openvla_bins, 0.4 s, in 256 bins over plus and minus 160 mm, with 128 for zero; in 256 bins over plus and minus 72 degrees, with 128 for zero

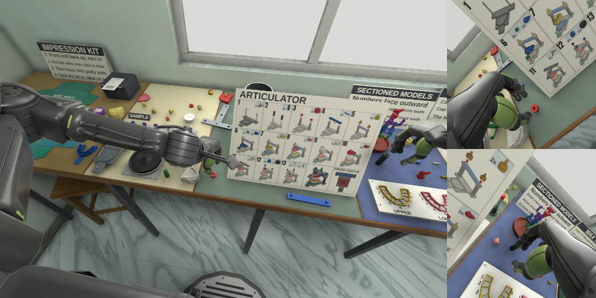R 509 18 563, 0 64 77, 12 -76 63, 27, tips 15 26 124, 24 68 125, 6 68 125, -10 40 66, -22 39 60. L -35 51 607, 0 64 77, -33 73 -60, 29, tips 15 -25 125, 24 -69 126, 6 -69 125, -10 -40 66, -22 -39 60. Base. Camera 562, 0 -64 -77

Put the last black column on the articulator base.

128 128 128 128 128 128 72 128 128 128 128 128 128 128 128 128 128 128 128 128 128 128 128 131 132 128 128 128 76 128 128 128 128 128 128 128 128 128 128 128 128 128 128 128 128 128 128
